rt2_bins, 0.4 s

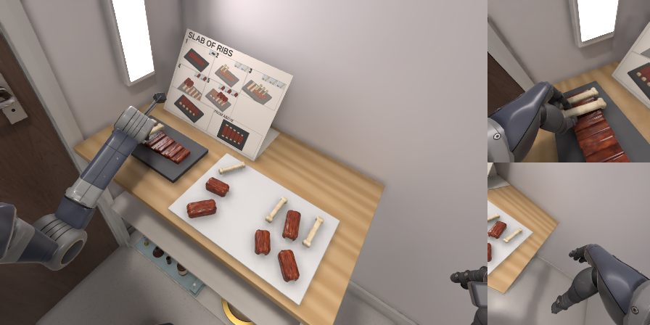R 445 -390 262, 0 0 -100, 100 0 0, 96, tips 15 -12 123, 21 106 124, 4 106 125, -13 107 122, -28 104 102. L 524 427 57, 40 5 -92, 1 -100 -5, 5, tips 15 -33 125, 15 -62 126, 7 -45 63, -10 -43 56, -22 -42 51. Base. Camera 155 -128 669, 59 29 -75, 56 -82 12

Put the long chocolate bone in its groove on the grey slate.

0 128 128 128 128 128 128 0 128 128 128 128 128 128 128 128 128 128 128 128 128 128 128 129 127 121 130 118 126 255 128 128 128 128 128 128 128 128 128 128 128 128 128 128 128 128 128 128
